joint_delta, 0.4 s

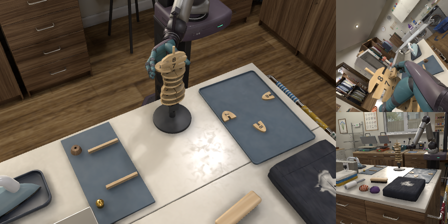R joints 29 23 -21 132 -3 -63 97, 442 -353 1156, 99 -15 -3, -14 -99 3, 96, tips 15 -15 121, 21 109 122, 4 109 124, -12 110 120, -28 107 100. Torso joints 714. Base. Camera 1196 -828 1950, -56 35 -75, 51 86 1

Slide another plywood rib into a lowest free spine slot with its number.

R492503502509517480485483t500525504i500489503m500492501r500495502l500496503
